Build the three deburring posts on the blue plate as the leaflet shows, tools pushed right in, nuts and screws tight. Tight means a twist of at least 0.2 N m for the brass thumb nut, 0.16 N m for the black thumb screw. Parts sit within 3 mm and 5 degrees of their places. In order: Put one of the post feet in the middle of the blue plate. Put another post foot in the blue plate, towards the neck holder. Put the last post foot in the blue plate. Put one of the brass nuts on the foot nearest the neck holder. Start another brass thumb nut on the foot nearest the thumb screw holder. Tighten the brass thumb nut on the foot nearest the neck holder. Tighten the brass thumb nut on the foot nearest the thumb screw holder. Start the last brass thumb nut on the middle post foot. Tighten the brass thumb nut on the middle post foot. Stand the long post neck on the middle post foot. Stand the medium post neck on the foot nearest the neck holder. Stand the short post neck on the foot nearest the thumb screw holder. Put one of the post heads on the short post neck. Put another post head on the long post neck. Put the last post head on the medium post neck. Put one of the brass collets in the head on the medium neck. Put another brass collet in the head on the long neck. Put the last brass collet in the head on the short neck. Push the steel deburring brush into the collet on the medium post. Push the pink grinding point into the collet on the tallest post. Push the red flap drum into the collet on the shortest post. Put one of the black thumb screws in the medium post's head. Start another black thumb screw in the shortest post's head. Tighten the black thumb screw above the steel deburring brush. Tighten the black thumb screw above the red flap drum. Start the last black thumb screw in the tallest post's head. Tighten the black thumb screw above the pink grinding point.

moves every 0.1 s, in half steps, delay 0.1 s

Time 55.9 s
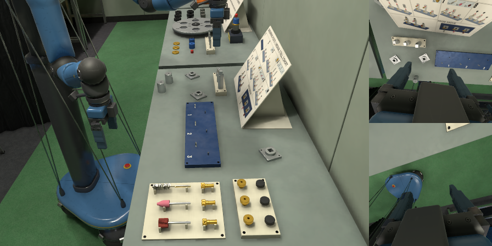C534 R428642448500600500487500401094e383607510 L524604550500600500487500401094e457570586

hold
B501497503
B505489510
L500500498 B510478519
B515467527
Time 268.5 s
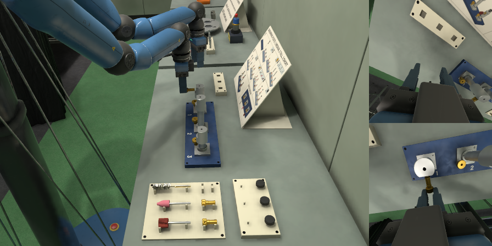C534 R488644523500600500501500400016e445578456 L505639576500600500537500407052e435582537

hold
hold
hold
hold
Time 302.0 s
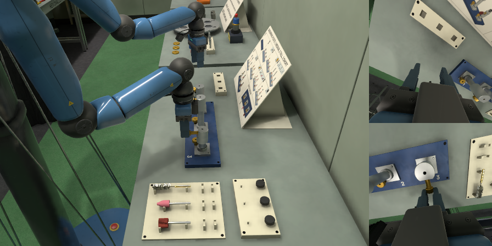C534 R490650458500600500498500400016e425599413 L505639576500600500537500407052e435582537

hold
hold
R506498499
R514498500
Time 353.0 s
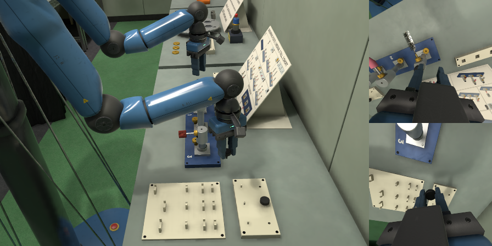C534 R519644430500600500583500555025e441596412 L505628529500600500541500591036e428590516

R464478567500416500500 L500506470498456500500
R466478567500416500500 L500510484498474500500
R466480567500414502500 L499512494500488500500
R466480565500416502500 L500510498
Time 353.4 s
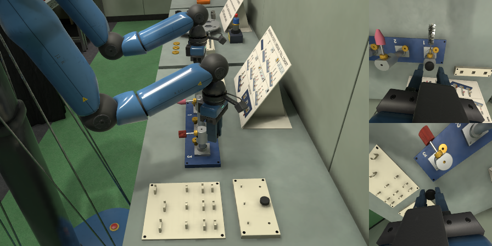C534 R511640444500600500533500595025e438596416 L504630523500600500513500599036e427591515

R469484558502424500500 L500506500
R472490550502436500500 L500504500
R480502535500454500500
R488510520500472500500
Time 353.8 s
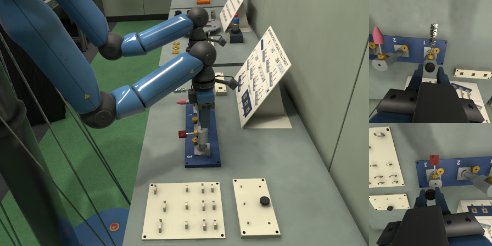C534 R504637457500600500479500598025e436596419 L504631523499600500512500599036e427591515

R495510509
R498508502
R500506500
R500504500500500500500
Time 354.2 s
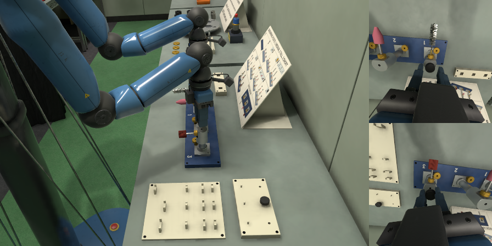C534 R503639458500600500471500596025e436596419 L505631523500600500512500599036e427591515

R500502500
hold
hold
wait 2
R500502498 L500508500
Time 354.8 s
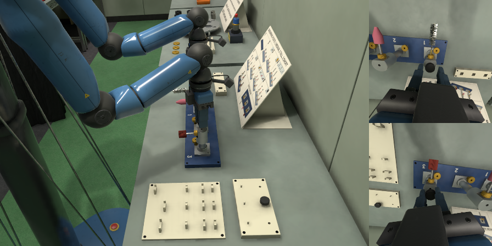C534 R503640458500600500471500596025e436596419 L505631523500600500512500599036e427591515

R500504498 L500518498
R498506498 L498520498
R498506498 L498518500
R500506500 L498512500
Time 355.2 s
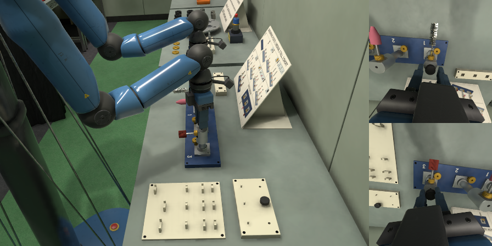C534 R503641458500600500471500596025e435597419 L504635523500600500512500599036e427591515

R500506500
hold
hold
hold
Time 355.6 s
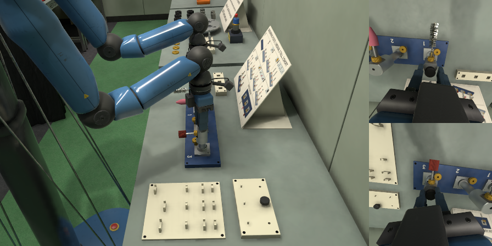C534 R503642458500600500471500596025e435597418 L504636523500600500512500599036e426591515

hold
L500500500500500498464
hold
L498500500500500500500
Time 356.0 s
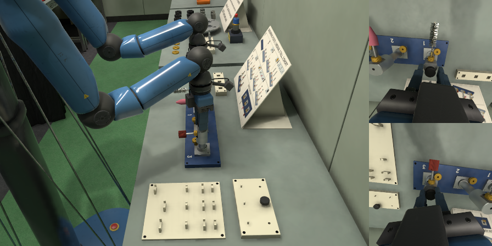C534 R503642458500600500471500596025e435597418 L504636523500600500512500599036e426591515

L500498500
hold
hold
L500498500500526500500
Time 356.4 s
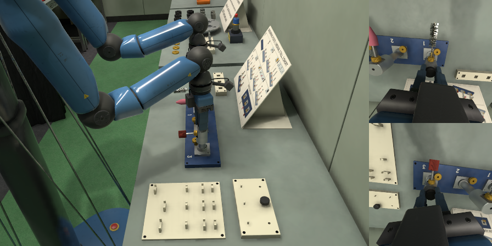C534 R503642458500600500471500596025e435597418 L504636523500600500512500599025e426591515

R498500500 L500498500500574500500
R498502500500526500500 L500498500500606500500
R498502500500574500500 L500498500500616498500
R498502500500606500500 L500498500500618498500
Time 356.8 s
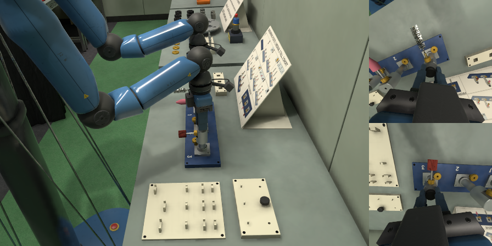C534 R503642458500600500497500600025e435597419 L504636523500600500574500568025e426591515

R498502500502616500500 L500498500500618500500
R500502498502618500500 L500498498500616500500
R500500500500618502500 L500498498500616500500
R500500500500618502500 L500498500500618500500
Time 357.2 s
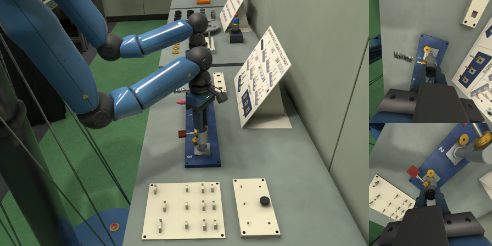C534 R503642458500600500576500565025e435597418 L504636523500600500599500486025e426591514

R498500500500616500500 L500498500498618500500
R498500500500616500500 L498498500500618500500
R498500500500618500500 L498498500500618500500
R498500500500618500500 L498498500500618500500
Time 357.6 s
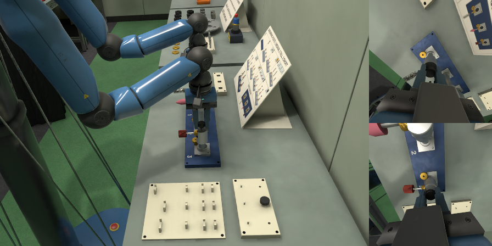C534 R503642458500600500598500482025e435597418 L504636523500600500550500413025e426591515

R500500500500618500500 L500498500500616500500
R500500498500618500500 L500498500500616500500
R500500498500616500500 L500498500500618500500
R500500500500616500500 L498498500500618500500
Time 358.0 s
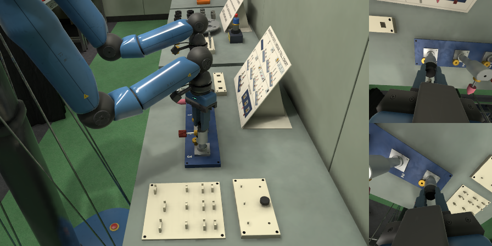C534 R503642458500600500548500412025e435597418 L505636523500600499464500407025e426591515

R500500500500618500500 L498498500502616500500
R498500498500618500500 L498498500502616500500
R498500498500618500500 L500498500500618500500
R498500500500616500500 L500498500500618500500
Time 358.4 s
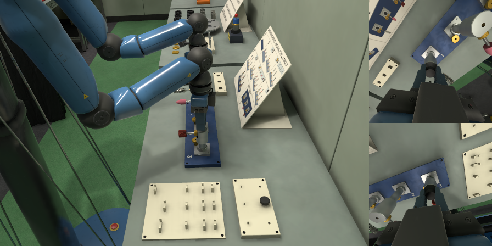C534 R503642458500600500461500408025e435597418 L504636523500600499405500469025e426591515

R500500500500616502500 L500498500500618500500
R500500498500618502500 L498498500502618498500
R498500498500618500500 L498500500500618498500
R498500500500618500500 L500498500500618500500
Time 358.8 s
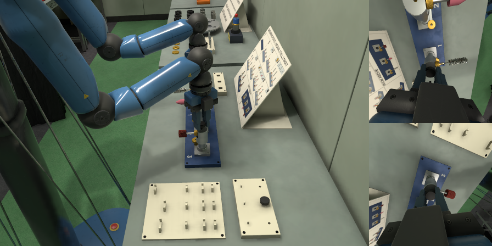C534 R503642458500600500404500472025e435597418 L504636523500600499417500555025e426591515

R498500500500618502500 L500498500502616500500
R498500500500618502500 L500498500500590500500
R498500500500616500500 L500498500500544500500
R498500500500590500500
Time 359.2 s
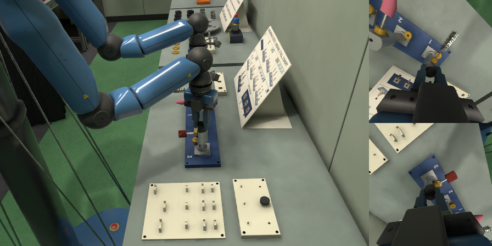C534 R503642458500600500418500558025e435597418 L505636523499600500466500594025e426591515

R498500500500544502500
hold
hold
R498500500500500500510 L500498500500500500510
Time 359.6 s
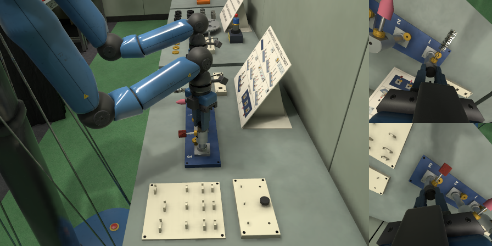C534 R503642458500600500431500572025e435597418 L504636523500600500466500594025e426591515

R498500500500500500507 L498498500500500498507
hold
hold
hold
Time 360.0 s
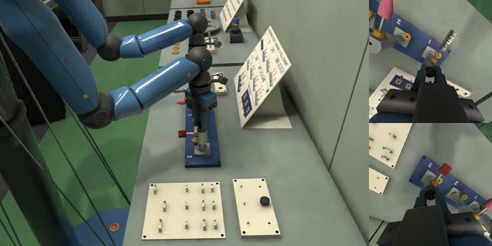C534 R503642458500600500431500572035e435597418 L504636523500600500466500594032e426591515

hold
R500498500500492500500 L500500500500492500500
R500498500500450500500 L500500500500454502500
R500500500500406500500 L500500498500414502500
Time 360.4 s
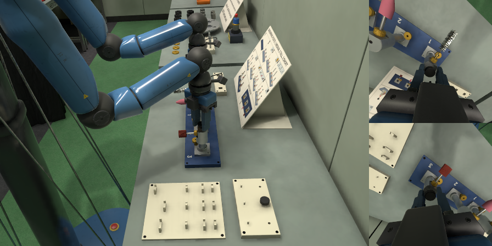C534 R503642458500600500420500560032e435597418 L504636523500600500452500588032e426591515

R500500500500388500500 L500500498500396500500
R500498498500384500500 L500500500500392500500
R500498498500384500500 L500500500500392500500
R500500500500384500500 L500498500500392500500
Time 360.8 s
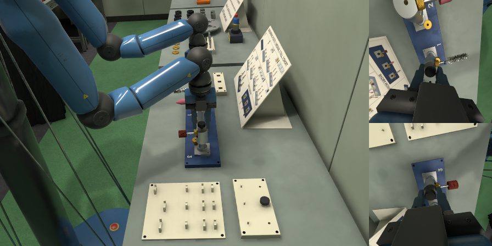C534 R503642458500600500402500478032e435597418 L505636523500600500404500526032e426591515

R500500500500384500500 L498498500500392500500
R500498500500384500500 L498500500500392500500
R500498500500384500500 L500500500500390500500
R500500500500384500500 L500500500500392500500
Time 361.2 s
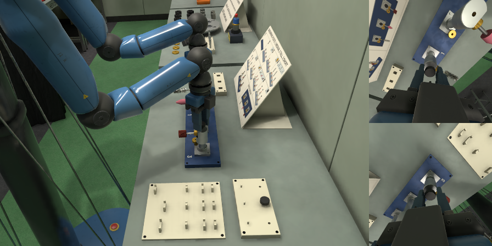C534 R503642458500600500455500411032e435597418 L504636523500600500416500447032e426591515

R500500500500384500500 L500500500500392502500
R500500500500384500500 L500500500500392502500
R500500500500384500500 L500498500500392500500
R498498500500384500500 L498498500500392500500
